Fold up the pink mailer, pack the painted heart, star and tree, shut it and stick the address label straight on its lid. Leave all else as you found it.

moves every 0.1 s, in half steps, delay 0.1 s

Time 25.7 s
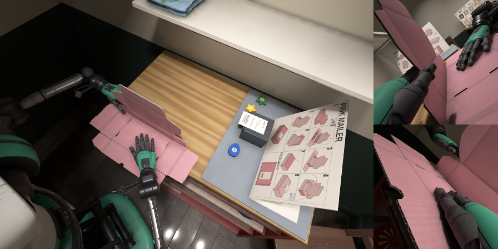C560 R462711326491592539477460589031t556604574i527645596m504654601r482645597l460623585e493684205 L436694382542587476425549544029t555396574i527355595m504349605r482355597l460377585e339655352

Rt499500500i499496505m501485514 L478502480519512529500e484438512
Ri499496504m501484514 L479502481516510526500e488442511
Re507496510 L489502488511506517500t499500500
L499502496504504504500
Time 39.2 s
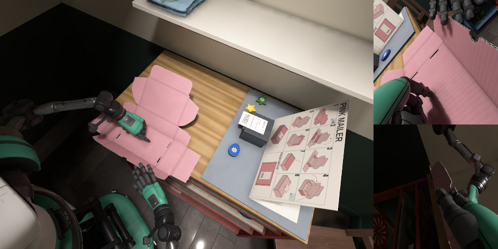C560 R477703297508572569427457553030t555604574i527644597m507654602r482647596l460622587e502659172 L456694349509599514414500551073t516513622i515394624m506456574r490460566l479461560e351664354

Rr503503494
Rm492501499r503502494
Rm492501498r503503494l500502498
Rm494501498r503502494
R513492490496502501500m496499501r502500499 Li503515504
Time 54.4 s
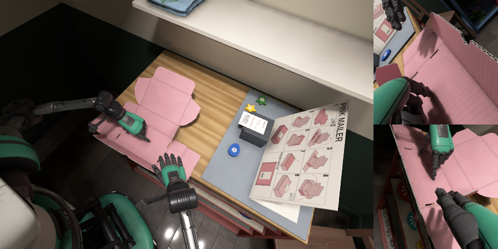C560 R488678284495599489485510598030t555604574i527643597m505654602r482645598l460624585e513631181 L456694349509598515414501550073t516513622i515394624m506456574r490460566l479461560e351663354

R443544428484528504500
R469564461490516504500
R490572487
R501550501
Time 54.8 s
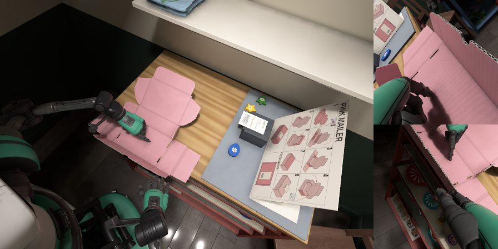C560 R477688270490598482502518598030t555604574i527643597m505654602r482645598l460624585e510634175 L456694349509598515414501550073t516513622i515394624m506456574r490460566l479461560e351663354

R501520504
hold
hold
hold
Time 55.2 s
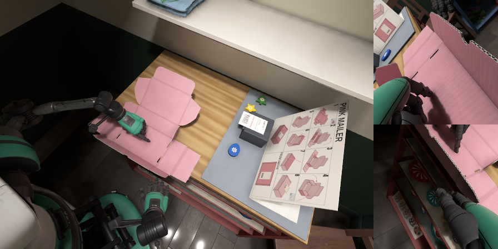C560 R477692270490598482501518598030t555604574i527643597m505654602r482645598l460624585e510635175 L456694349509598515414501550072t516513622i515395624m506456574r490460566l479461560e351663354

R503500503
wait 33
R518488522494500500500
R536474541492500500500
R541468549489500500500
R538470552487502498500e522484567
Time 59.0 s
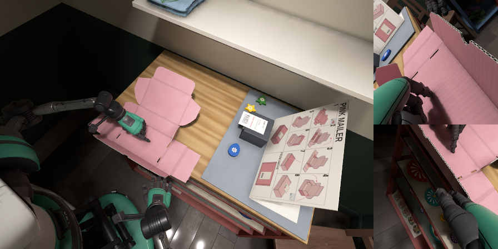C560 R482689275490597478501522597030t555604574i527643597m505654602r482644598l460624585e513634183 L456694349509598515414501550072t516513622i515395624m506456574r490460566l479461560e351663354

R532468558484500498500e522480578
R524466563483500499500e519480590
R498466565480500499500e514480597
R476470562480500499500e505478602
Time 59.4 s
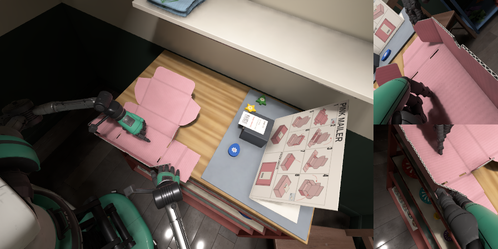C560 R487682286491594466502534594029t555604574i527642599m505653602r482644598l460624585e517630202 L456694349509598515414501551072t516513622i515395624m506456574r490460566l479461560e351664354

R456476552482500498500
R448488538482500498500i501503497
R444498522484500498500
R446506510487500498500
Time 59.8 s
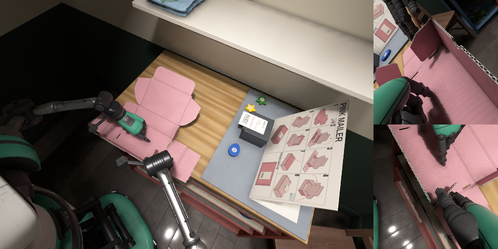C560 R478677295492588453503547588030t555604574i526644597m505654602r482644598l460624585e516626220 L456694349509598515414501551072t516513622i515395624m506456574r490460566l479461560e351663354

R450512500489500500500i502500499
R456512494490500501500
R473508495
R496504501
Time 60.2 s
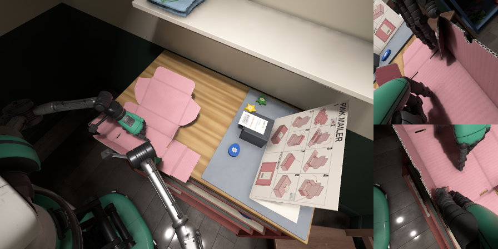C560 R468679294493584447503554584030t555604574i527644595m505654602r482644598l460624585e514627227 L456694349509598515414501551072t516513622i515395624m506456574r490460566l479461560e351663354

R527496508506498500500
R551490510510498502500
R561490503513500502500
R561496495513500502500i500499502
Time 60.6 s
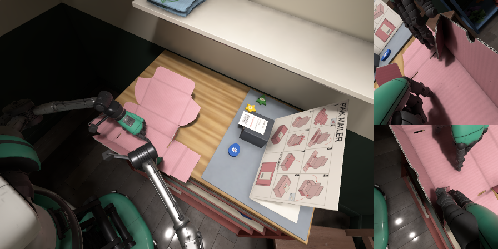C560 R474678295492587451502549587030t555604574i528645595m505654602r482644598l460624585e516627221 L456694349509598515414501551072t516513622i515395624m506456574r490460566l479461560e351663354

R558502486514500500500i499499502e509502439
R553506480513500499500
R533504485
R513502496501500501500
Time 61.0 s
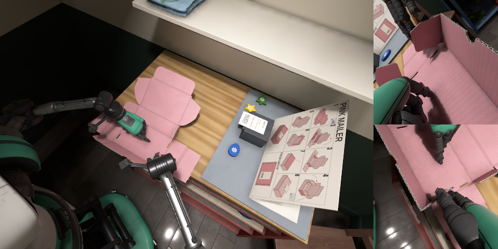C560 R485678292492591460502541591030t555604574i527644597m505654602r482644598l460624585e517628209 L456694349509598515414500551072t516513622i515395624m506456574r490460566l479461560e351664354

hold
hold
hold
hold
hold
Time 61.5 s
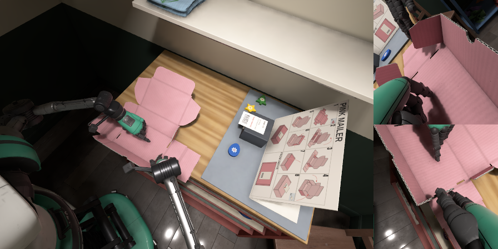C560 R486678292492591460502541591030t555604574i527644597m505654602r482644598l460624585e517628209 L456694349509598515414501551072t516513622i515395624m506456574r490460566l479461560e351664354

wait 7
R503466500
R506438492506496500500
R512458469520486501500
R516504444534474501500
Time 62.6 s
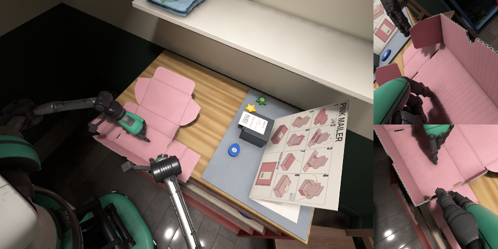C560 R486670290493593463500537593030t555604574i527644597m505654602r482644598l460624585e517627203 L456694349509599515414501551072t516513622i515395624m506456574r490460566l479461560e351664354

R518538434544468500500
R519552435547466500500
R517558443545466501500
R514554451541468503500
